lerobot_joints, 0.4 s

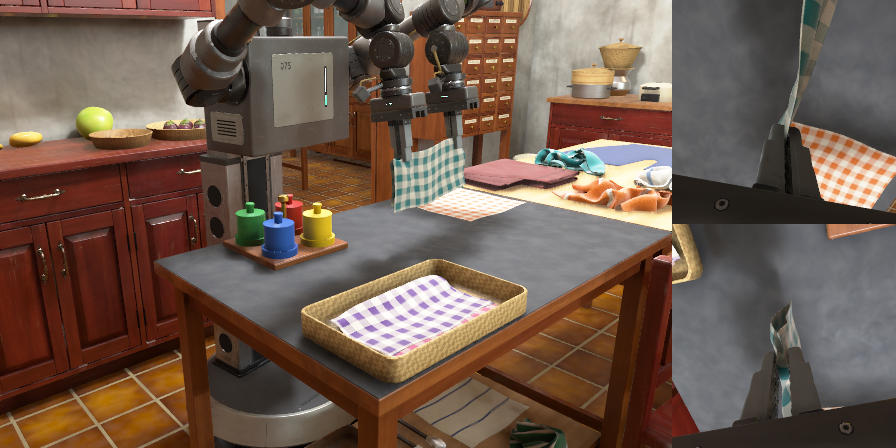R joints 121 11 -106 113 -71 16 -73, 480 -78 196, 16 0 -99, -98 10 -16, 11. L joints 122 15 -109 112 -70 16 90, 497 107 197, 16 0 -99, -98 10 -16, 2. Torso joints 641. Base. Camera 1131 -1051 418, -62 72 -30, 76 65 -1
{"right_j1.pos": 121.4, "right_j2.pos": 11.4, "right_j3.pos": -106.5, "right_j4.pos": 112.8, "right_j5.pos": -70.7, "right_j6.pos": 15.7, "right_j7.pos": -73.4, "right_grip.pos": 10, "left_j1.pos": 121.8, "left_j2.pos": 15.3, "left_j3.pos": -108.7, "left_j4.pos": 111.9, "left_j5.pos": -70.2, "left_j6.pos": 15.7, "left_j7.pos": 90.2, "left_grip.pos": 2, "t1.pos": 641.4, "forward.pos": 0.0, "left.pos": 0.0, "turn_left.pos": 0.0}

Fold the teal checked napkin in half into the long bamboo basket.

{"right_j1.pos": 121.3, "right_j2.pos": 12.3, "right_j3.pos": -111.8, "right_j4.pos": 103.8, "right_j5.pos": -68.2, "right_j6.pos": 11.7, "right_j7.pos": -87.9, "right_grip.pos": 7, "left_j1.pos": 121.2, "left_j2.pos": 11.3, "left_j3.pos": -111.7, "left_j4.pos": 102.3, "left_j5.pos": -69.1, "left_j6.pos": 12.1, "left_j7.pos": 88.9, "left_grip.pos": 4, "t1.pos": 641.4, "forward.pos": 0.0, "left.pos": 0.0, "turn_left.pos": 0.0}
